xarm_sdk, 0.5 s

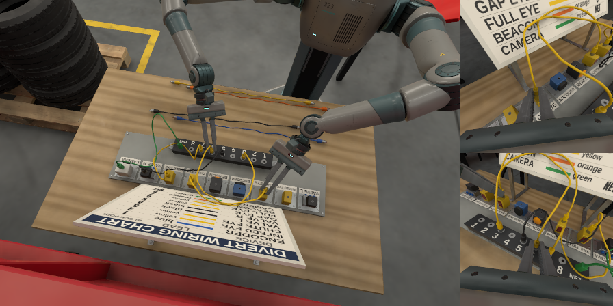R 720 -279 922, 63 38 -68, 52 -85 1, 13. L 797 -41 939, 70 -23 -68, -31 -95 0, 13. Base. Camera 1068 -89 1773, -38 -13 -92, -37 93 2
right.set_servo_cartesian([719.9, -278.9, 921.8, 179.0, -47.0, 32.3])
right.set_gripper_position(88)
left.set_servo_cartesian([796.8, -40.7, 939.0, 179.9, -47.2, -17.8])
left.set_gripper_position(86)
base.move(0.0, 0.0, 0.0)

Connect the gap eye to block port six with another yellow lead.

right.set_servo_cartesian([721.5, -278.5, 922.1, 179.9, -44.9, 31.7])
right.set_gripper_position(161)
left.set_servo_cartesian([798.3, -40.3, 938.4, 179.9, -45.2, -17.9])
left.set_gripper_position(160)
base.move(0.2, 0.1, 0.1)
